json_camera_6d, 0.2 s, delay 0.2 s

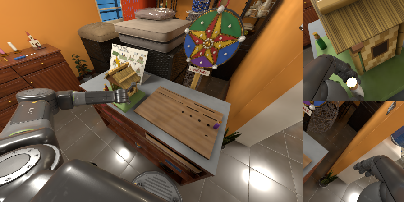R 505 -7 205, 1 68 73, 50 -64 59, 96, tips 15 -12 123, 21 106 124, 4 106 125, -13 107 122, -28 104 102. L -178 -2 759, 26 44 86, 73 50 -47, 18, tips 15 -29 125, 24 -62 125, 6 -63 126, -10 -43 56, -22 -42 51. Base. Head 20 46. Camera 608, -1 -68 -73
{"right": {"position": [0.505, -0.007, 0.205], "rotation": [-0.866, -0.362, 0.346, 0.500, -0.635, 0.588], "gripper": 0.096, "thumb": [0.015, -0.012, 0.123], "index": [0.021, 0.106, 0.124], "middle": [0.004, 0.106, 0.125], "ring": [-0.013, 0.107, 0.122], "little": [-0.028, 0.104, 0.102]}, "left": {"position": [-0.178, -0.002, 0.759], "rotation": [0.633, -0.750, 0.193, 0.730, 0.496, -0.470], "gripper": 0.018, "thumb": [0.015, -0.029, 0.125], "index": [0.024, -0.062, 0.125], "middle": [0.006, -0.063, 0.126], "ring": [-0.010, -0.043, 0.056], "little": [-0.022, -0.042, 0.051]}, "base": [0.000, 0.000, 0.000], "head": [0.349, 0.804]}

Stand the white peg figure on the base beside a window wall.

{"right": {"position": [0.505, -0.007, 0.205], "rotation": [-0.866, -0.362, 0.346, 0.500, -0.635, 0.588], "gripper": 0.096, "thumb": [0.015, -0.012, 0.123], "index": [0.021, 0.106, 0.124], "middle": [0.004, 0.106, 0.125], "ring": [-0.013, 0.107, 0.122], "little": [-0.028, 0.104, 0.102]}, "left": {"position": [-0.178, -0.001, 0.760], "rotation": [0.633, -0.749, 0.194, 0.730, 0.495, -0.471], "gripper": 0.027, "thumb": [0.015, -0.024, 0.125], "index": [0.024, -0.067, 0.125], "middle": [0.006, -0.069, 0.126], "ring": [-0.010, -0.043, 0.057], "little": [-0.021, -0.041, 0.051]}, "base": [0.000, 0.000, 0.000], "head": [0.348, 0.803]}
